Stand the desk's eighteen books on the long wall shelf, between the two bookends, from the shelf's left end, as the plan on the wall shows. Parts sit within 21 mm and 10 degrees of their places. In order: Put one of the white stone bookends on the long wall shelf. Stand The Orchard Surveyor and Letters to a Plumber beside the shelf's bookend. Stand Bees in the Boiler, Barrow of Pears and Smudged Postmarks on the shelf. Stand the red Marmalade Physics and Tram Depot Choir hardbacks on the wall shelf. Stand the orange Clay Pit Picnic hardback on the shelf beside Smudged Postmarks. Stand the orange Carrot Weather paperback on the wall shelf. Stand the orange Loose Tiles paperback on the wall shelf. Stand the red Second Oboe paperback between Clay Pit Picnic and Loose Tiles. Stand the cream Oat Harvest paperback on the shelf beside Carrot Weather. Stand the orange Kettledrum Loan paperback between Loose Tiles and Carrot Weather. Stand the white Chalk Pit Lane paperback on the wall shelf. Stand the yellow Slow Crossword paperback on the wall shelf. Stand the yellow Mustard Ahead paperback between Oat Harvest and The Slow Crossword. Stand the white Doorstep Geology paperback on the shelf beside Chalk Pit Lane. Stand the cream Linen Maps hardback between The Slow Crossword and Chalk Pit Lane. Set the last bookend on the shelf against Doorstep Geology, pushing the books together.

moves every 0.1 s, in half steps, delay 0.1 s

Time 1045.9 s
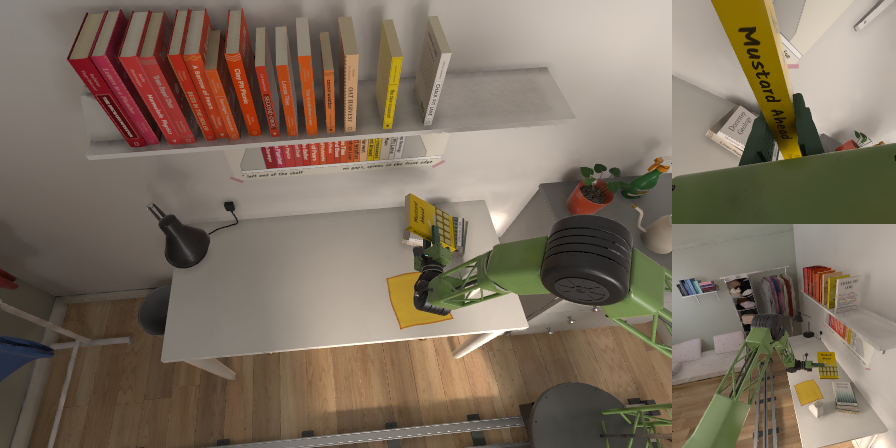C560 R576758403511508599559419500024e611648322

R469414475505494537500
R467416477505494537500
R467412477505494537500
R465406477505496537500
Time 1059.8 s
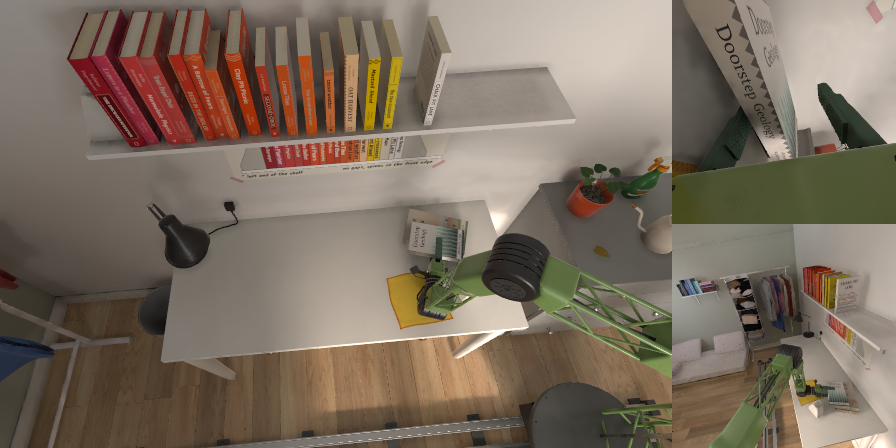C560 R596817416520507598502400507084e606700341

R500500500500500500460
R500500500500500500460
R500500500500500500460
R500500500500500500469
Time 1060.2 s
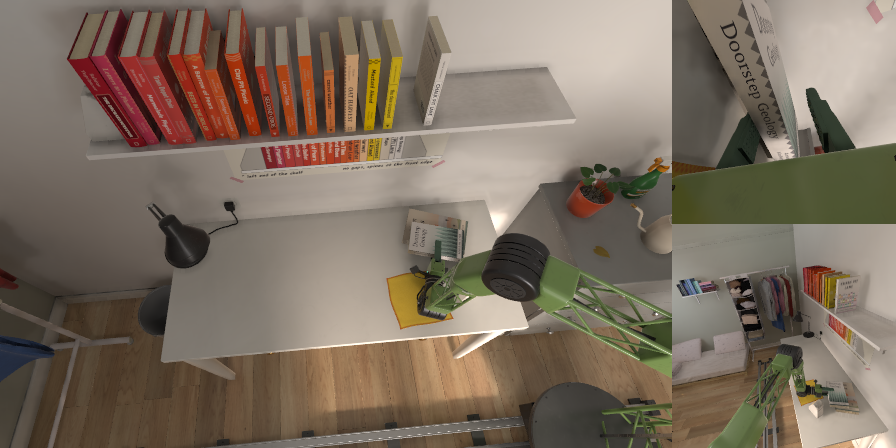C560 R596817416520507598502400507049e606700341

R500498500
hold
hold
hold
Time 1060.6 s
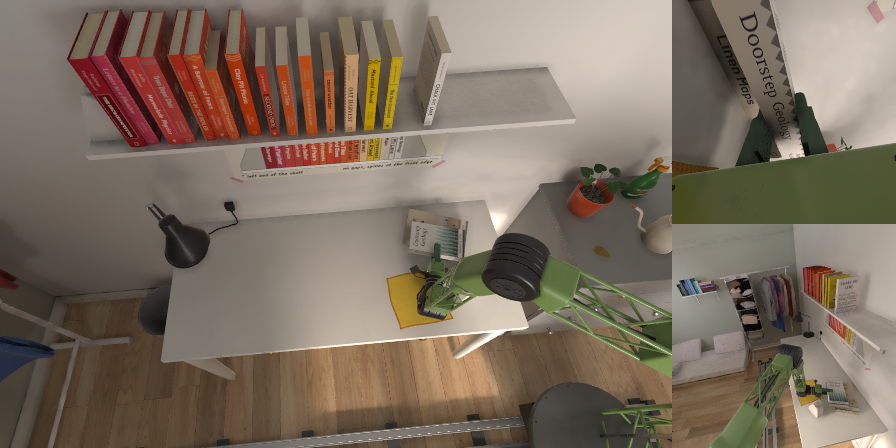C560 R596817416520507598502400507028e606700341

hold
hold
R500498498
R500496498
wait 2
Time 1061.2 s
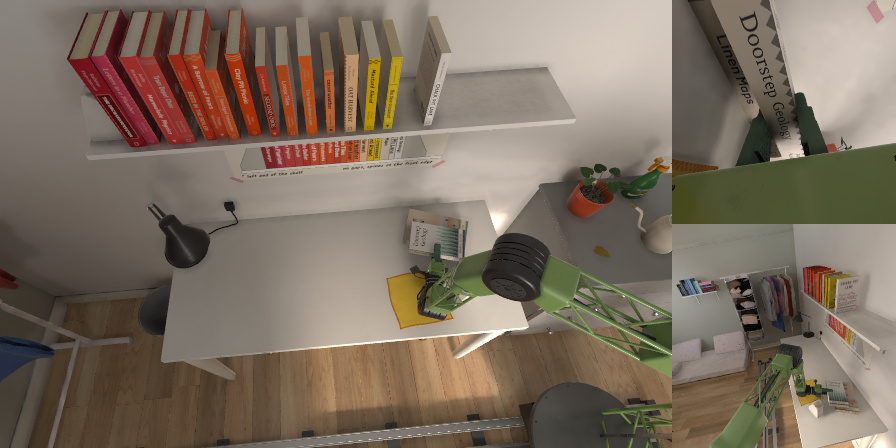C560 R596817416520508598502400507028e606699341

hold
R499478494
R496452487502500502500
R491426480501500508500
R487410478502498514500
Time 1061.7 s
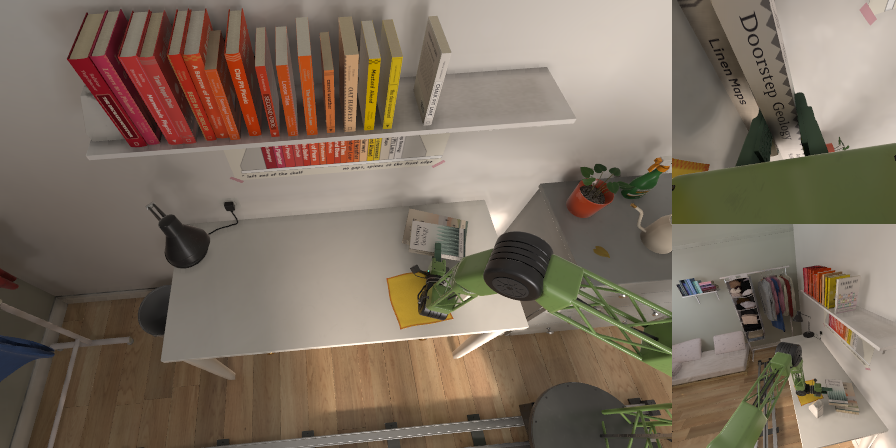C560 R596812415520508598502400507028e606695340

R485398476503498523500
R483396475504498527500
R481396477506498529500
R483400479505496533500
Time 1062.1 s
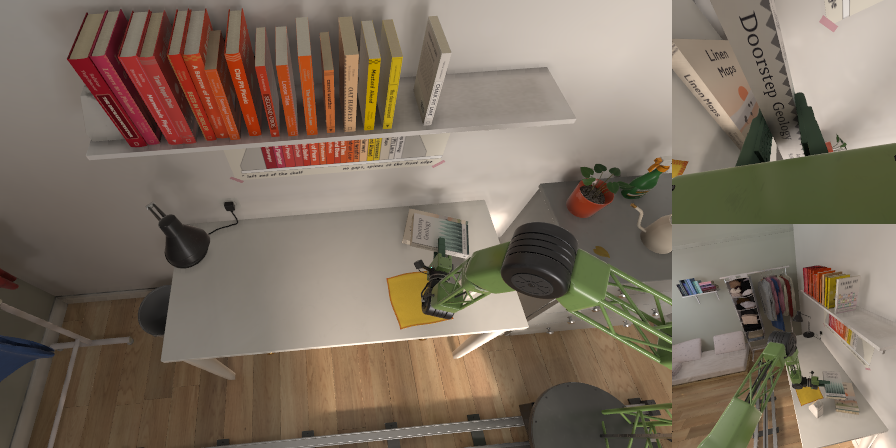C560 R593791410517510598518402506028e607673334

R483404479503496535500
R485410480503496535500
R485414480505498535500
R484416482505498535500
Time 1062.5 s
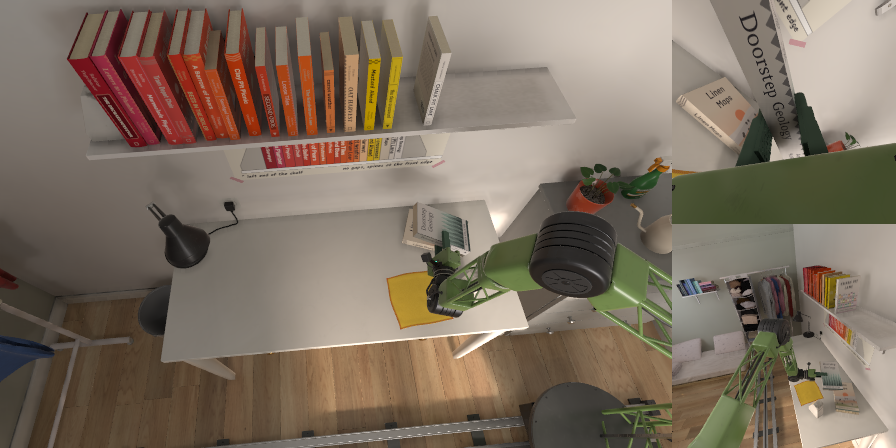C560 R589771405511511599543410505028e611653327

R484414482505496535500
R484414482505496535500
R485414480505496535500
R485414480505496535500
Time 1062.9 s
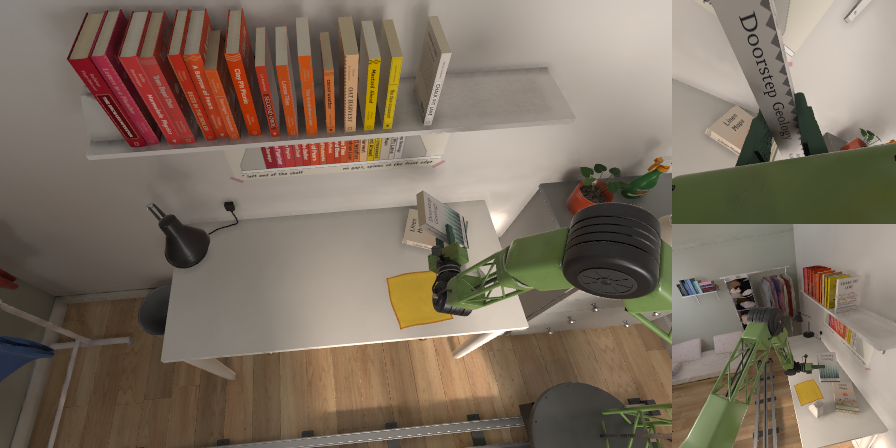C560 R585753401506510599565424504028e616637321

R484412482505496537500
R484410484503496537500
R484404484503498535500
R486396484505498533500
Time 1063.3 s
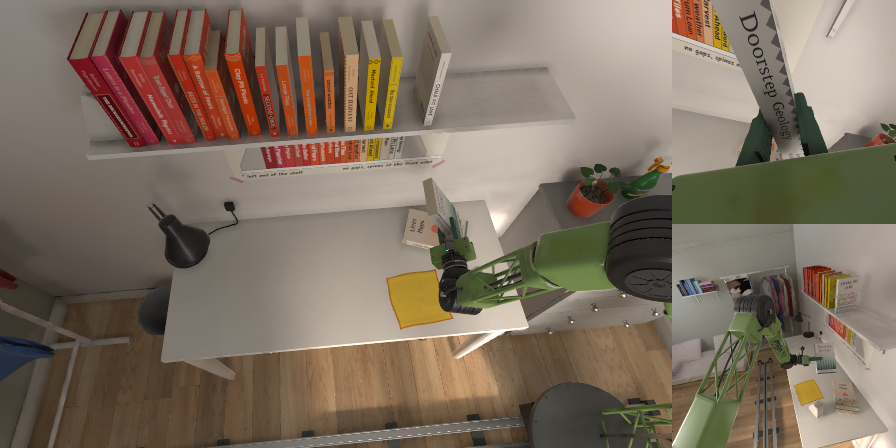C560 R582734397500509600584445505028e623622314

R486392486506496531500
R488392488504496527500
R489390490505498523500
R489390494503498521500
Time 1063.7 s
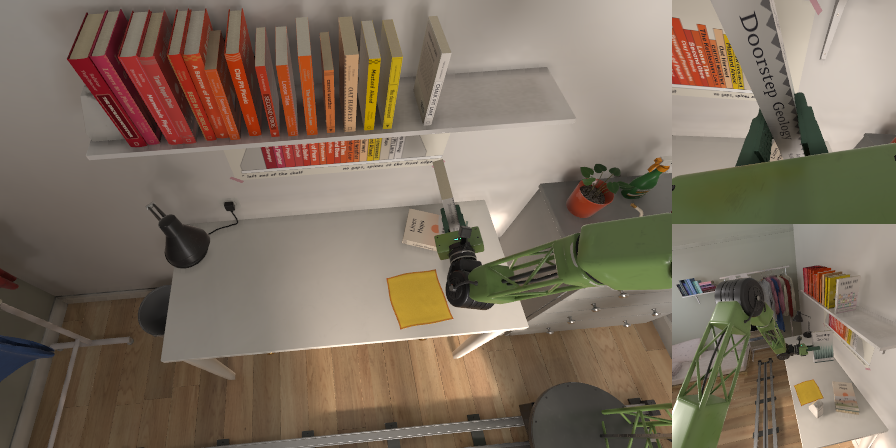C560 R579711394496506600594466506028e632606308

R490392499503498519500
R492390499504498517500
R490390501504498513500
R492390501502498512500
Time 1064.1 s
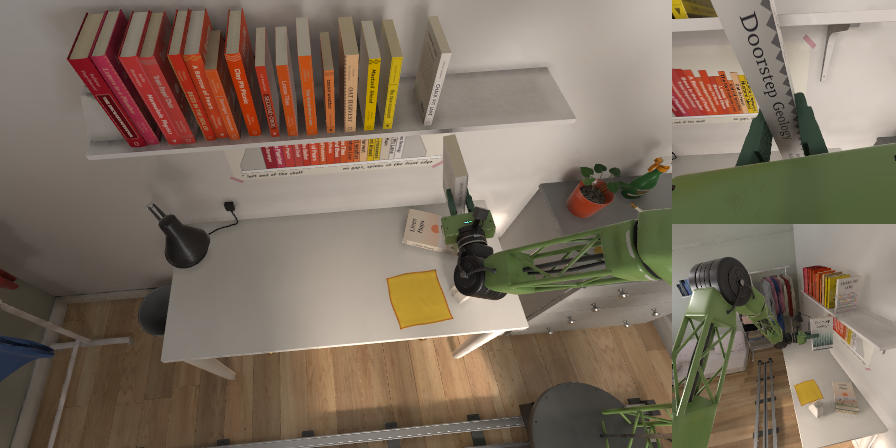C560 R576687393494504600598480506028e644592302

R494390501502498512500
R494390501502498512500
R492392501502500512500
R492392503502500512500
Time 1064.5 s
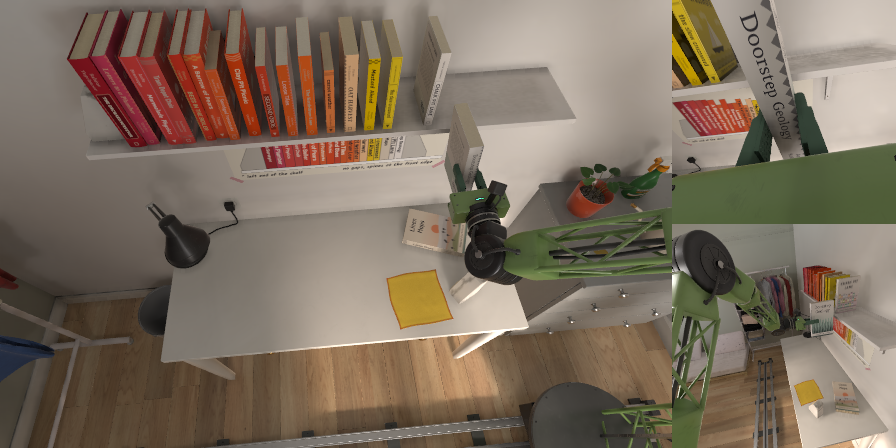C560 R575664393493503600599489508028e655581297

R492394501505498511500
R494402501505498511500
R494424501503498508500
R496450501
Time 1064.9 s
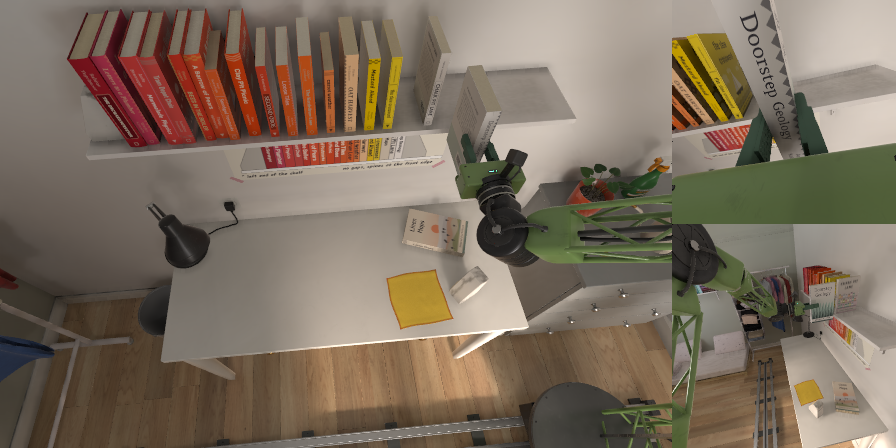C560 R573641394492501600600497508028e664574293

R498472500502500502500
hold
hold
hold
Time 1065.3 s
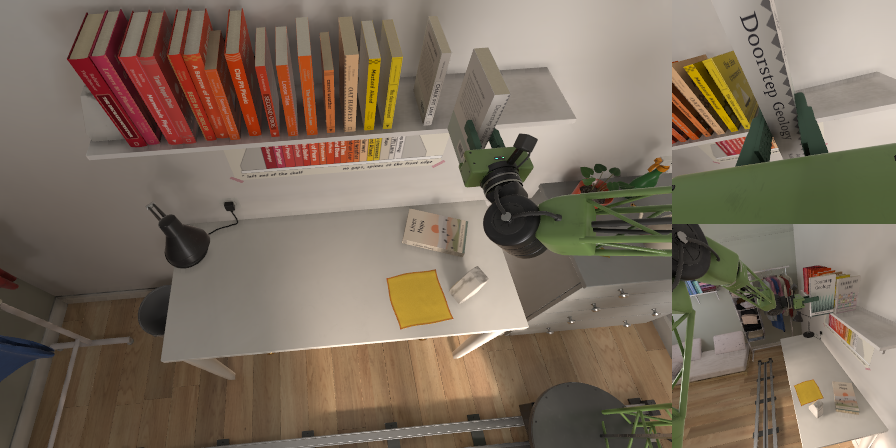C560 R572634394492501600600500508028e667572292

hold
hold
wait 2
R499500520
R496502542
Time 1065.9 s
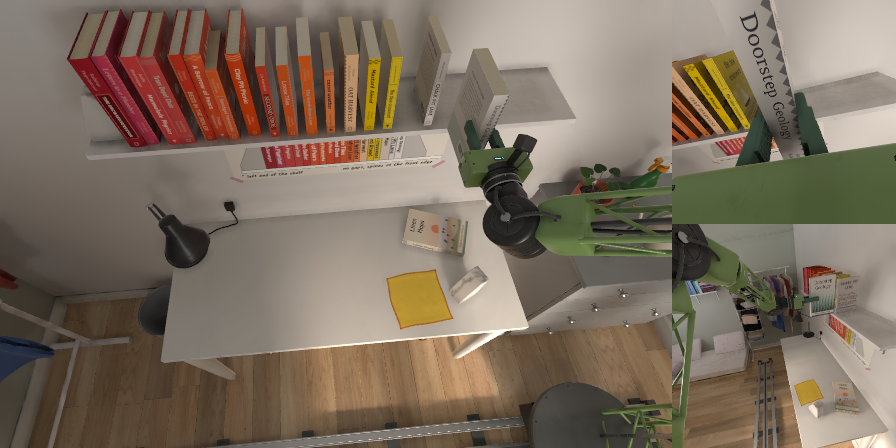C560 R572634394492500600600500508028e667572292

R492504568
R493504580
R493504590
R493506594
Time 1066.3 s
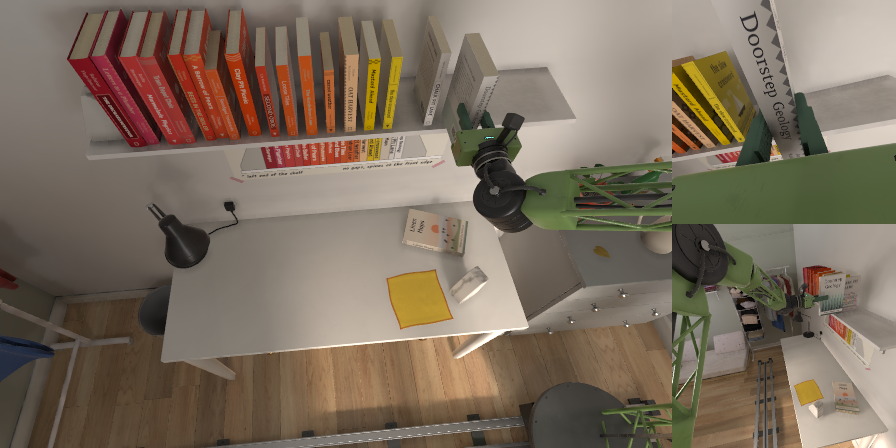C560 R571635409492501600600500508028e665575299

R491506594
R491506590
R493512578
R496518560
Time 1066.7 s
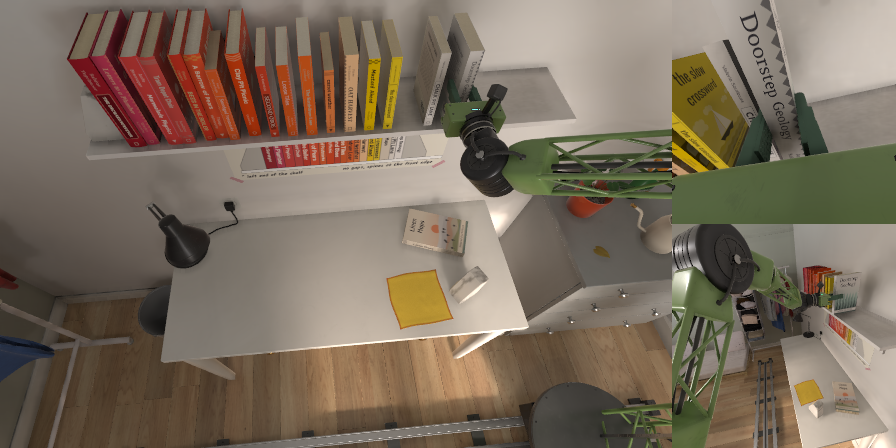C560 R569637429492501600600500508028e661582311

R497522536
R498524514
R500516502
R500506500
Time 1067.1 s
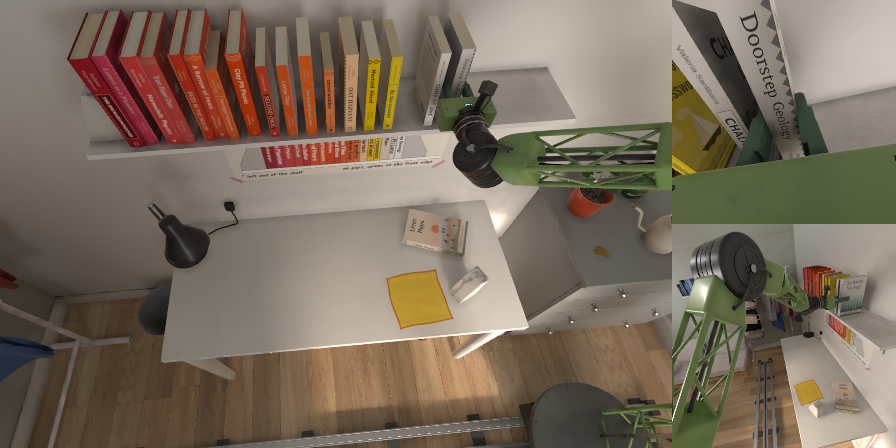C560 R569642436492499600600500508028e659587317

R500506500500500500500
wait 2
R500506500498500500510
R500504500498500500508
hold
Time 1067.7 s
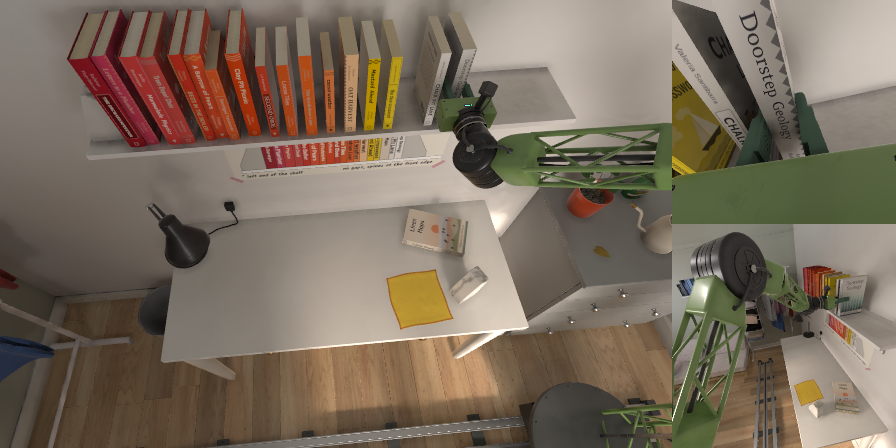C560 R569643436492500600600500508032e658587317

R500496500
hold
R501498496
R501498476
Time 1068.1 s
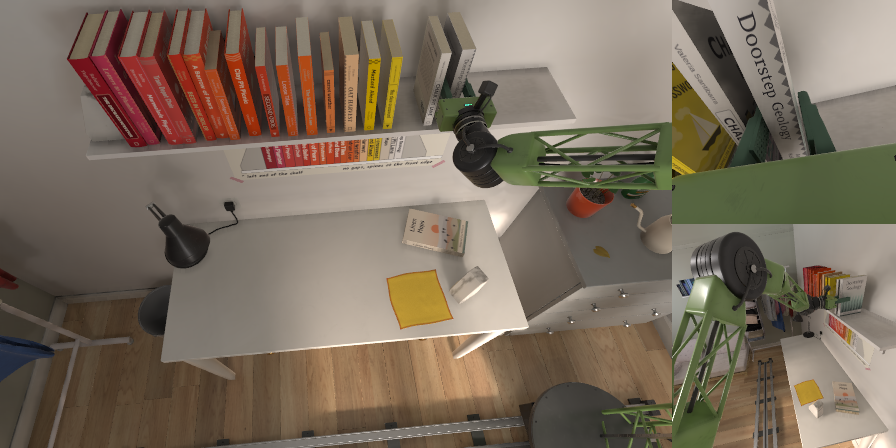C560 R569642436492500600600500508036e659587317

R505498452
R506500428
R508506418
R508516426500500498500
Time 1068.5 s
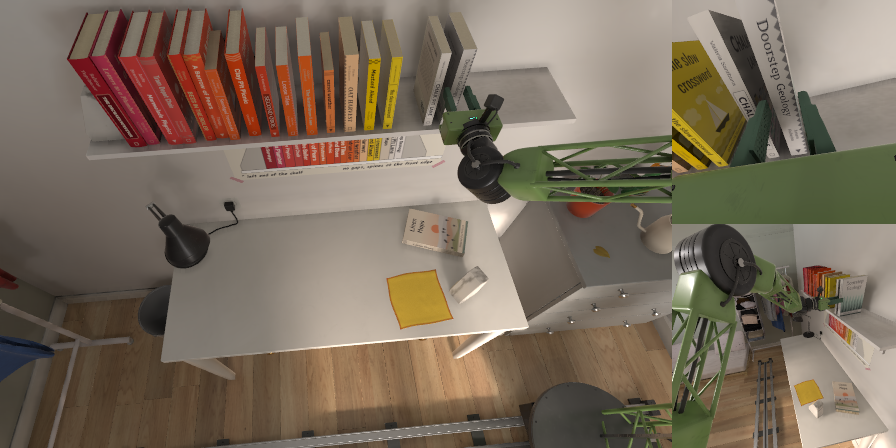C560 R570642425491500600600500509036e660583312

R508532445499500496500
R508560473495502489500
R511582492494502483517
R514600502493502479500
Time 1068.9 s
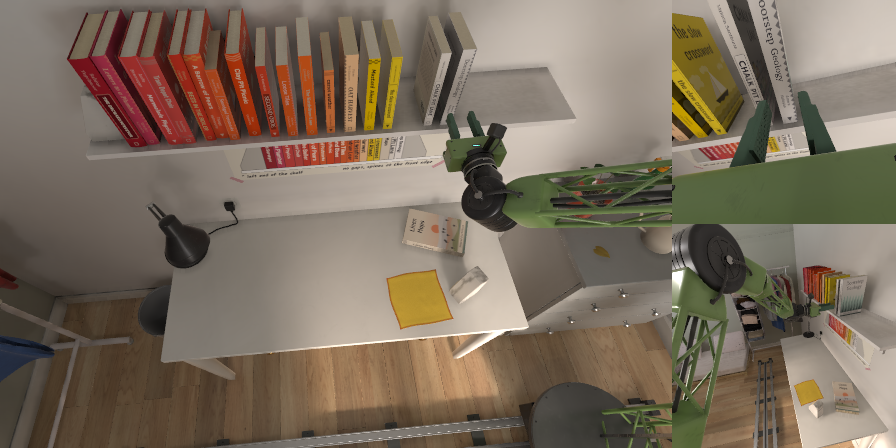C560 R572652414492502600600495508036e659582306

R514606504491502477500
R514608504491502475500
R514610504491502475500
R515610506491502477500
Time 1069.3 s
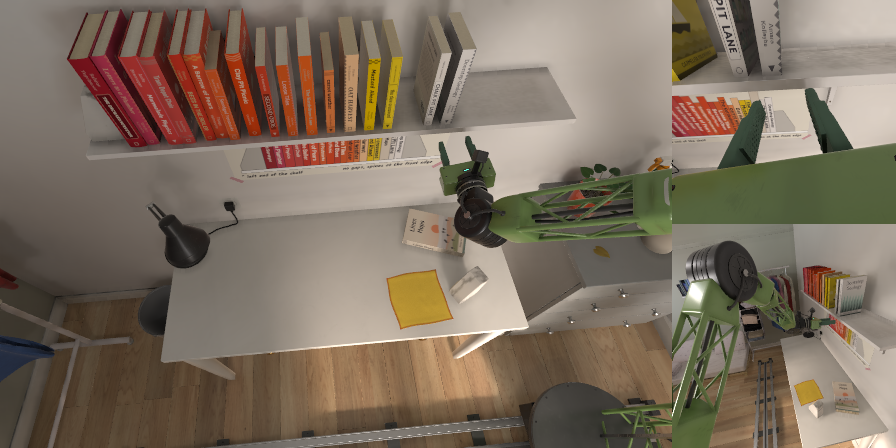C560 R575675415494510599597477508053e653588310

R514608504491502477500
R516608504491502477500
R514608504491502477500
R516610504491502477500
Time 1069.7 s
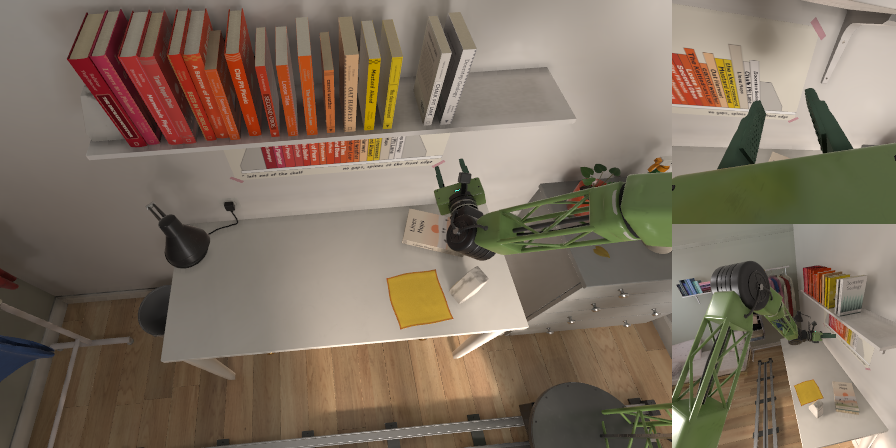C560 R578699416498517599592461509053e645598316

R516608502491502477500
R516608502491502477500
R516608504493502477500
R516608504493502477500
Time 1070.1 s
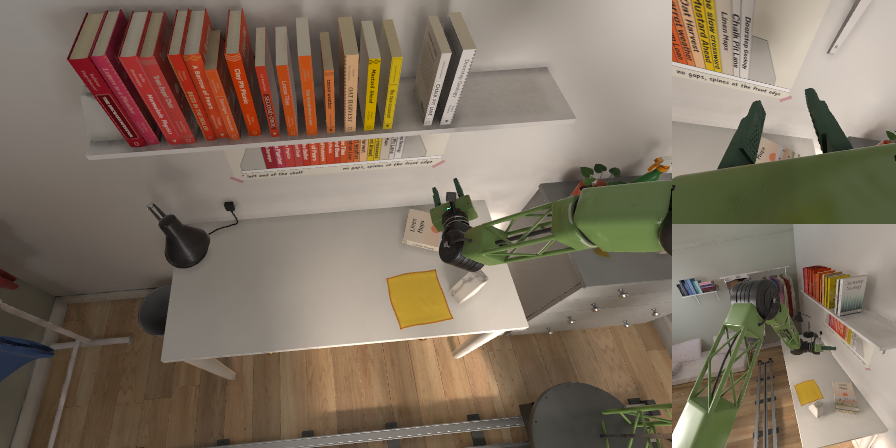C560 R581723417503523597583446510053e636610322

R516608504491502477500
R516606502491502475500
R516608502491502475500
R516608502491502477500
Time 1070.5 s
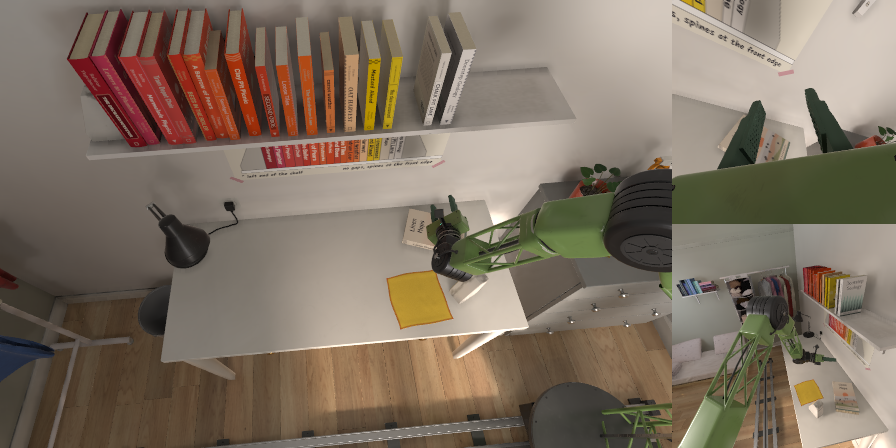C560 R585746417509527596572432513053e627625328

R516606504491502477500
R516606504491502477500
R516608502491502477500
R516606502491502477500
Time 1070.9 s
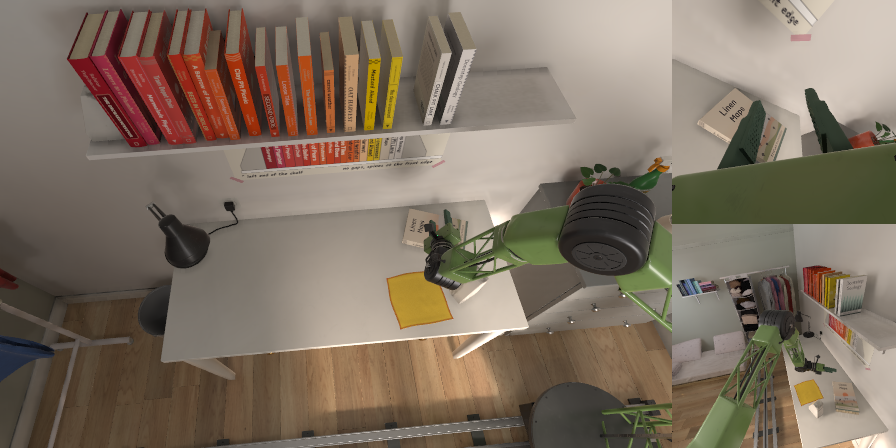C560 R588770418516531594559421517053e620642334

R516604502493502477500
R516602502493502479500
R514594502493502479500
R510572501494500483500
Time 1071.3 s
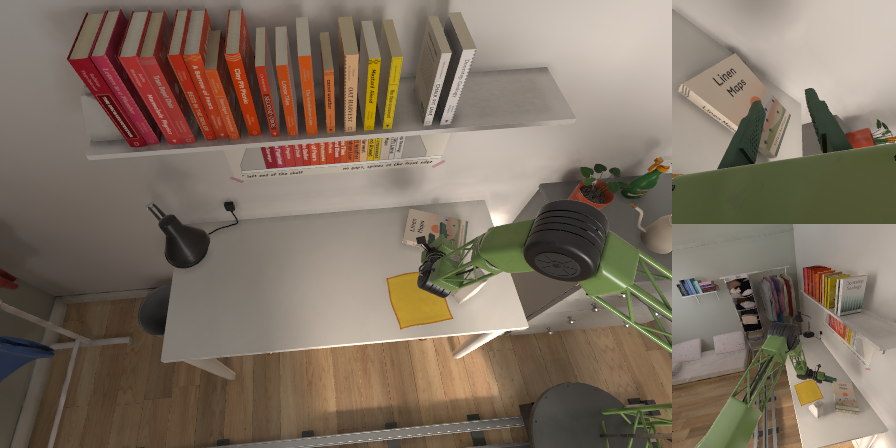C560 R592793419523534591545413521053e614661338

R508548501495500489500
R504522501
hold
hold
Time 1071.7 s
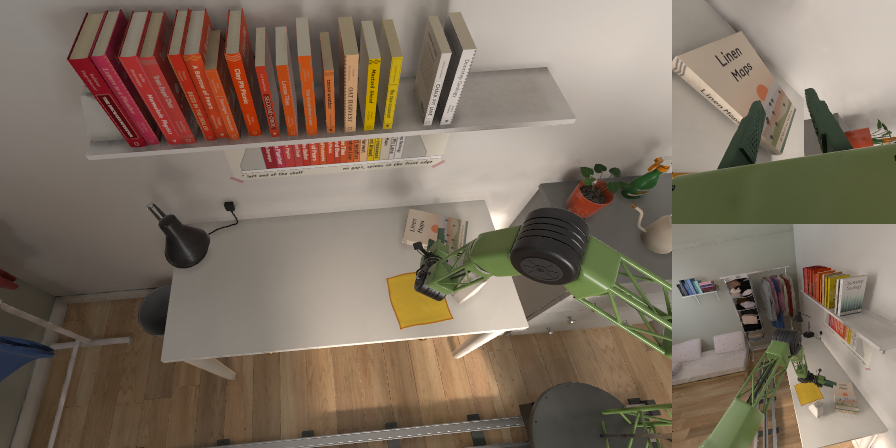C560 R593802419525534590539411523053e611672341

R500500500
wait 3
R507510519497498492500
R516522543496494483500
R525534566493492477500
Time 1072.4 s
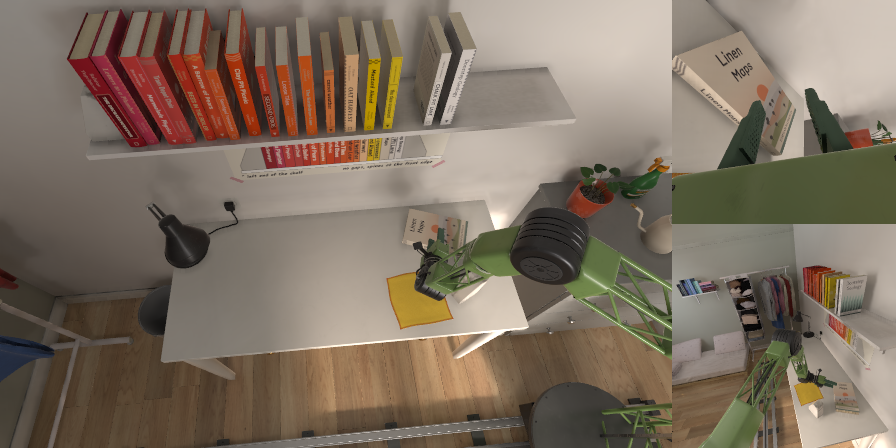C560 R593802420526534590536410524053e612672342

R529538579492490473500
R529544579494490473500
R527548568495490477500
R516544543496494485500
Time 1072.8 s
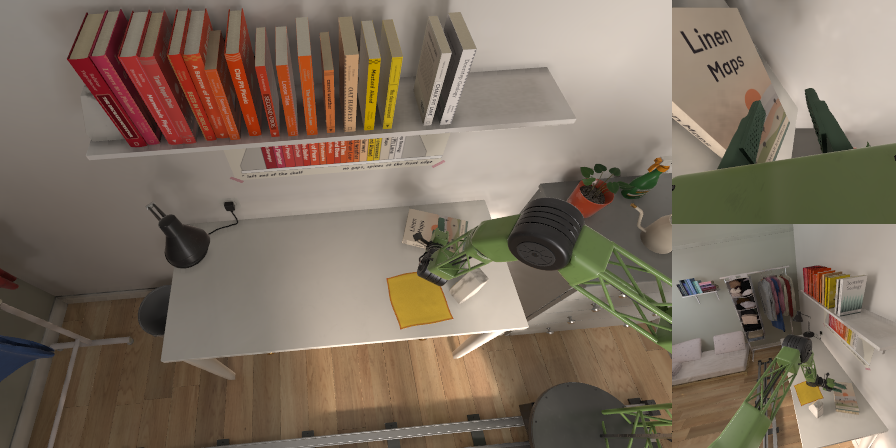C560 R600811436526534590517406530053e617682354

R504536517497496493500
R476520499
R451512491500496500500
R424512483500494502500
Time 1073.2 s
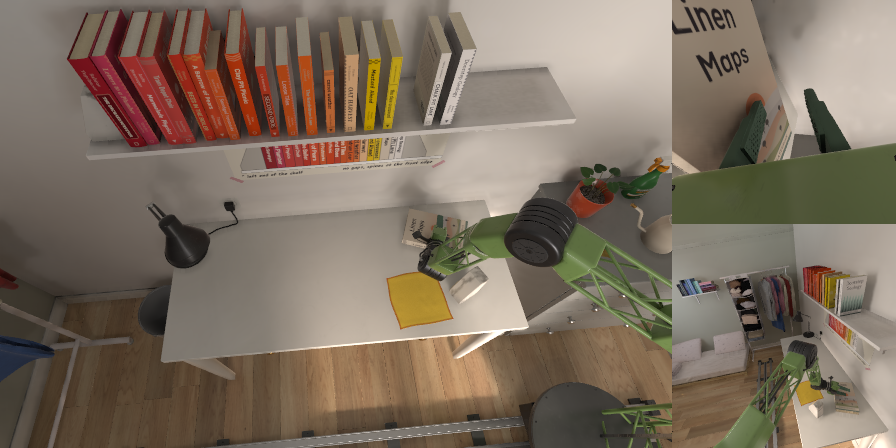C560 R601817442526534590509406533051e619689358

R410510477498494502500
R405510474498494502500
R405512474498492502500
R404512476
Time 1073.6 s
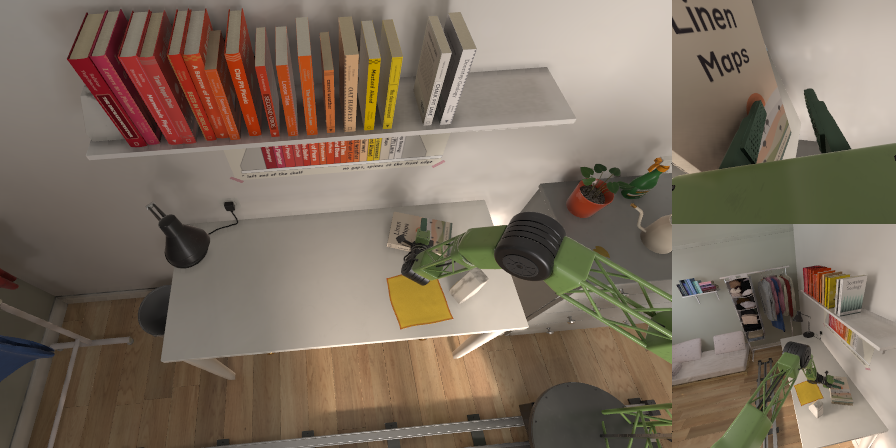C560 R583817438523533592507406532051e612694350

R404510476497494504500
R403510474497492504500
R405512474496492501500
R404512476496492501500
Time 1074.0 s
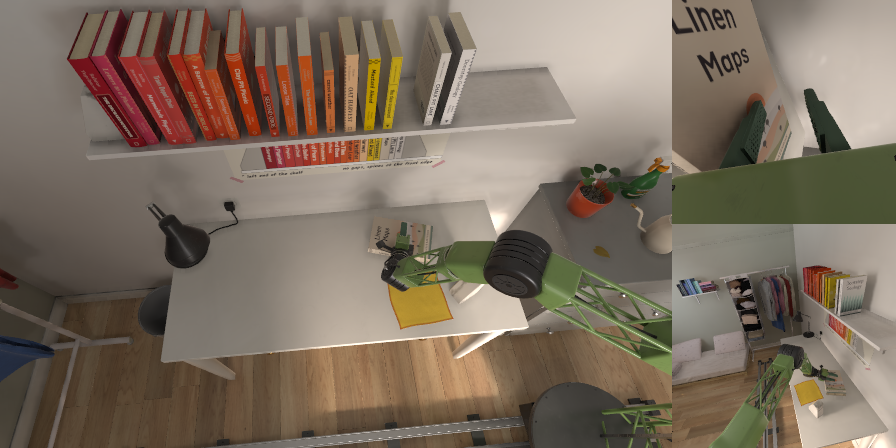C560 R563817434520533592506406532051e606700342

R404512476498492502500
R405512474497492504500
R405512474497492504500
R405512474498492502500
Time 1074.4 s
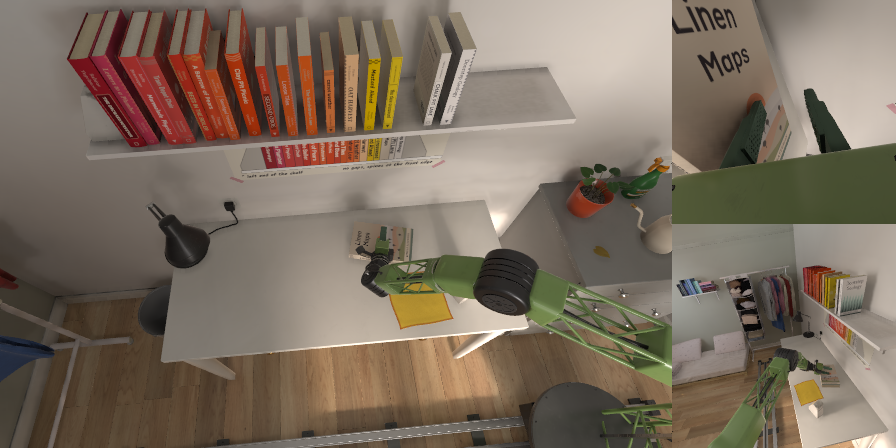C560 R544817429516533593505406533051e601710334

R405512470498492502500
R411512461498492502500
R417512448498492502500
R431512434498492502500
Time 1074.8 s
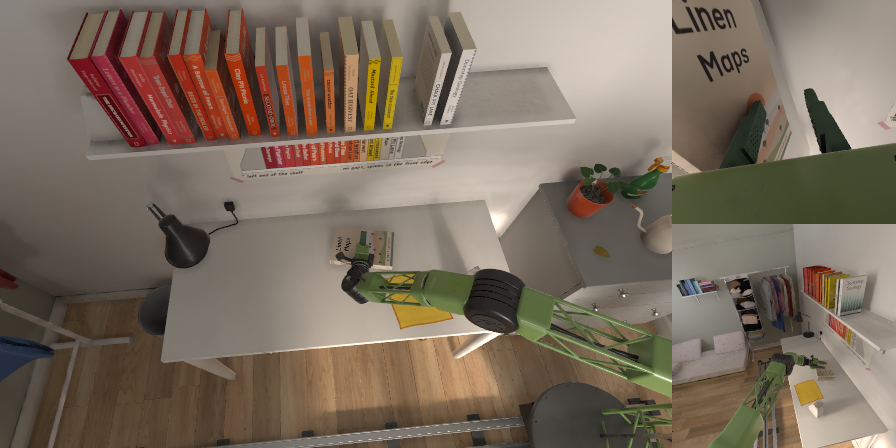C560 R524817424512533594503406533051e597722327

R444512421498492502500
R460512412498492502500
R471512405496492501500
R477512404496494501500
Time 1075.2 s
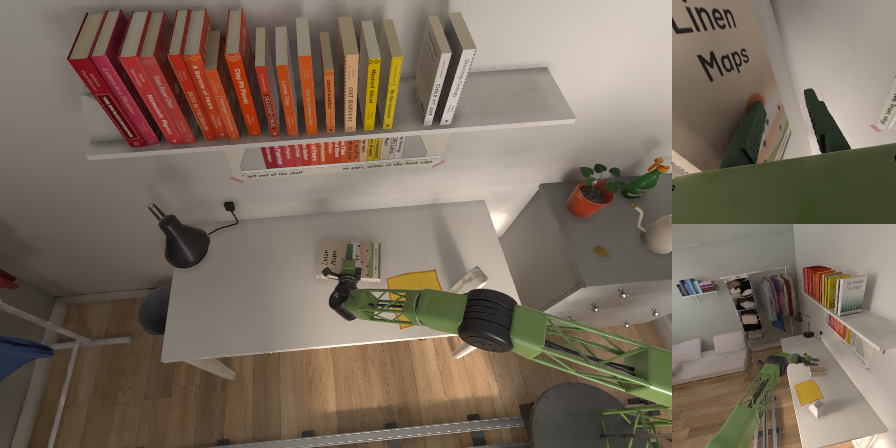C560 R512817409507532594502405532051e593726316

R482512402496494501500
R484512403496494499500
R484512403496494499500
R484512403496494501500
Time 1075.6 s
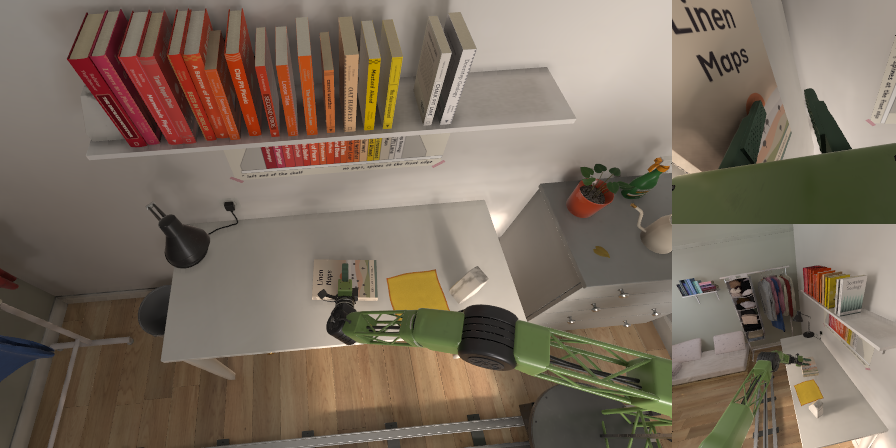C560 R508817389502533594500406533051e589719304

R484512403496494501500
R484512403496494499500
R484512403496496499500
R484512401496496499500
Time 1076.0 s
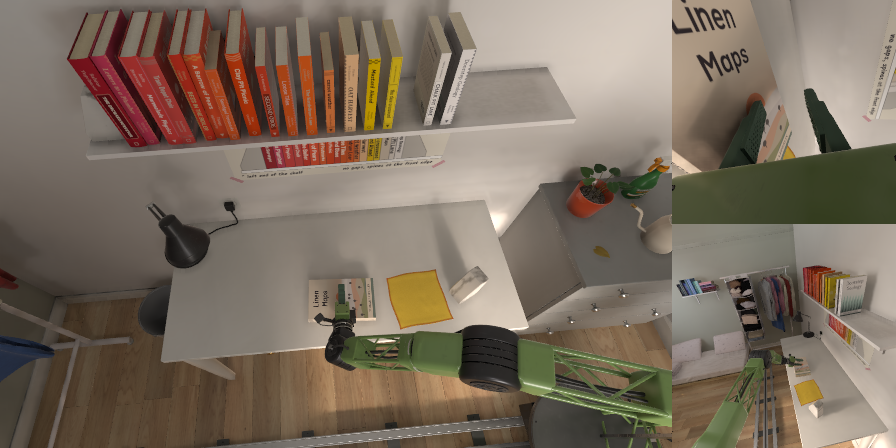C560 R504817370498533594499406533051e585715292

R484512403496494499500
R484512403496494499500
R485512407496494499500
R487512423
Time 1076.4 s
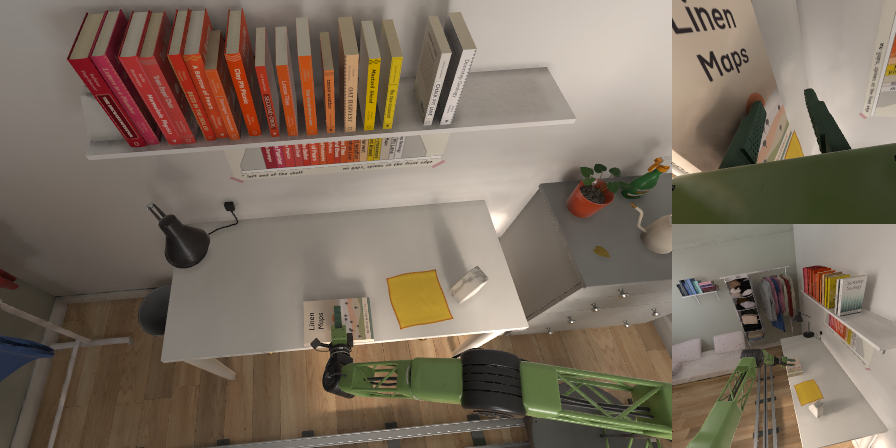C560 R500817350494533594498406533051e583713279

R492508442496498501500
R497496467
R498478484496498499500
R499458496
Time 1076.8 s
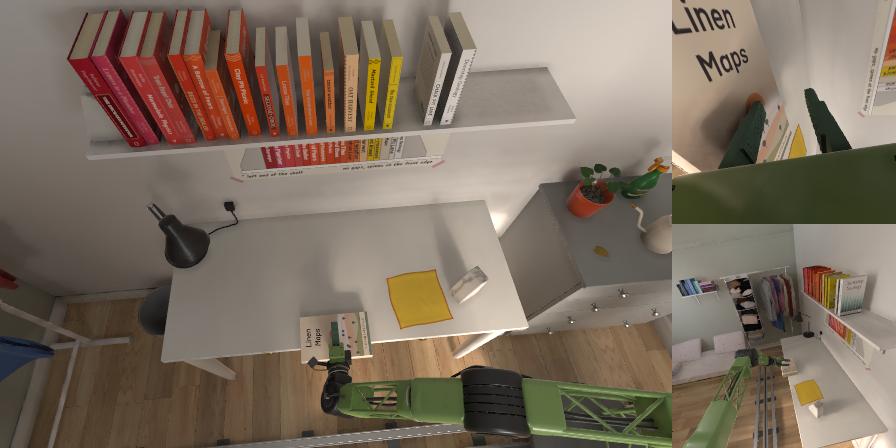C560 R498816338492533594497406533052e582711271

R500444500
R500454500
R500468500
R500484500
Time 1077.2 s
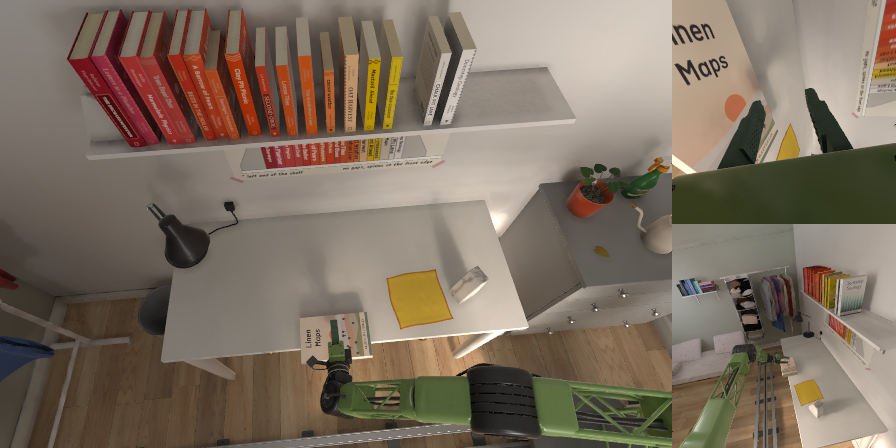C560 R498807338492534594497406534053e583701270

hold
hold
hold
hold
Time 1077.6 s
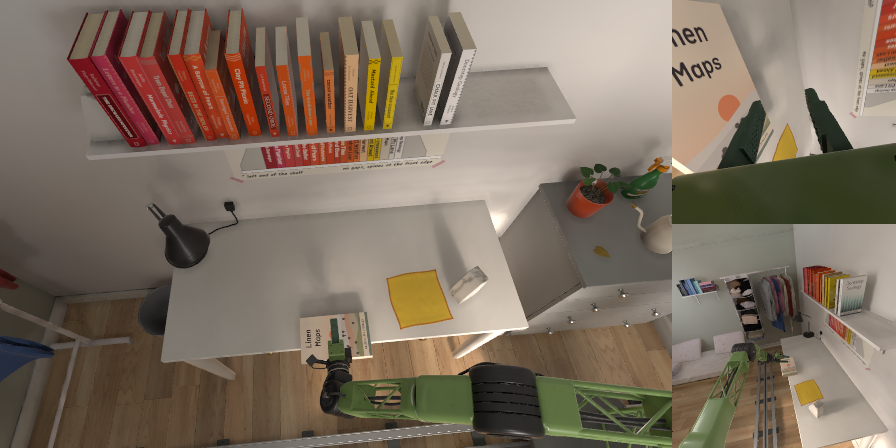C560 R498804338492535593497406534053e583699271

hold
R500502498
R500504498
hold
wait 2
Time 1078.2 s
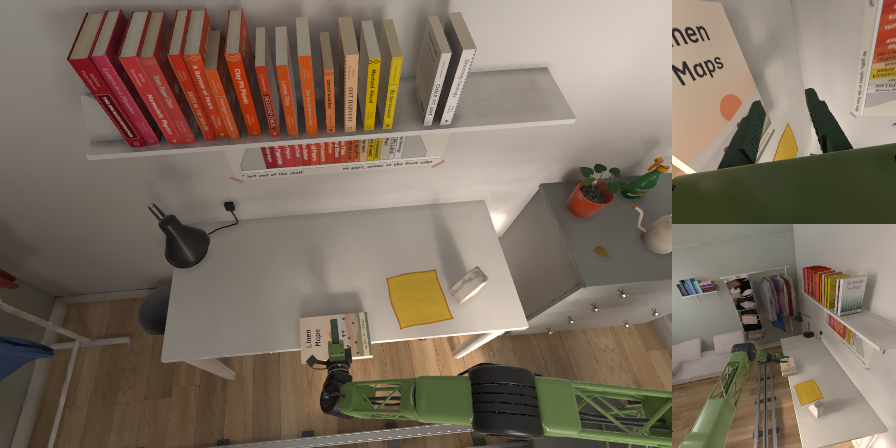C560 R498805337492535593497406534053e583700270

B501501501
B507504510
B517508525
B523511534
B521510530
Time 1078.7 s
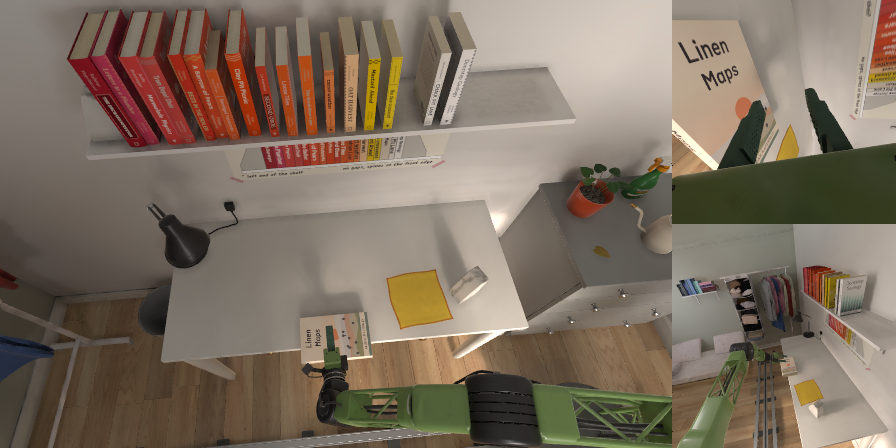C560 R492805328489535593496406534053e579699264

B511505515
R501498506
hold
hold
